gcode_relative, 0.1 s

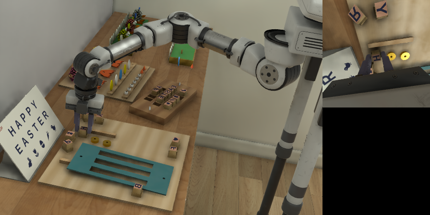R 804 90 839, 0 0 -100, -100 -4 0, 30. Base. Camera 466 1363 1661, 7 -88 -48, -98 -15 13

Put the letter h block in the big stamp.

G91 G1 X0.0 Y0.0 Z0.0 A0.0 B0.0 C0.0 S9.7
